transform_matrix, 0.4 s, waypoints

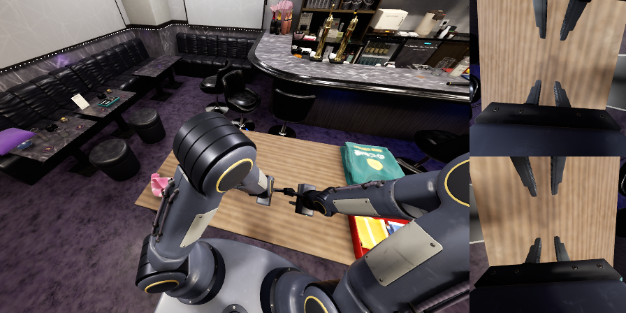R 401 -151 183, 41 24 -88, 91 0 42, 26. L 401 -48 184, 41 -24 -88, -91 0 -42, 26. Base. Camera 47 20 822, 63 16 -76, 25 -97 0
right matrix: -0.103 0.907 0.408 0.401 0.971 0.003 0.239 -0.151 0.215 0.421 -0.881 0.183; gripper: 0.026
left matrix: -0.099 -0.907 0.410 0.401 -0.970 -0.005 -0.243 -0.048 0.223 -0.422 -0.879 0.184; gripper: 0.026
base: 0.000 0.000 0.000

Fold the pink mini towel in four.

right matrix: -0.105 0.903 0.417 0.401 0.970 0.001 0.243 -0.152 0.219 0.430 -0.876 0.183
left matrix: -0.098 -0.908 0.408 0.402 -0.970 -0.005 -0.242 -0.048 0.222 -0.419 -0.880 0.184
base: 0.003 0.036 -0.001
